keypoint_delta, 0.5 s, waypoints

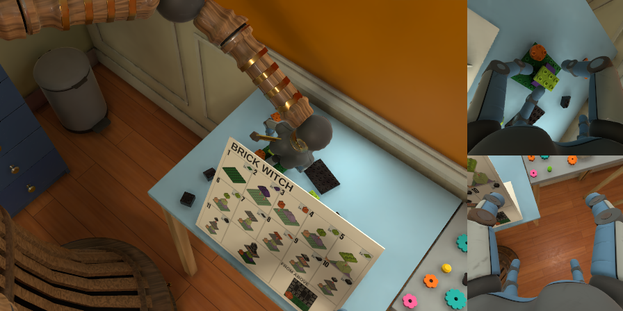R 169 962 93, 45 87 20, -15 29 -94, 195, tips 0 -110 179, 109 0 179, 0 109 179, -109 0 179. L 116 1152 691, -16 91 38, -59 -40 70, 52, tips 0 57 179, 47 0 179, 0 -14 168, -140 0 161. Base. Camera 1198, -2 86 51, 100 2 0

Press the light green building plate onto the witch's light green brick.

R500500500 L501473500505514484514503473t500500500i500500500m500495506r500500500 B500500500
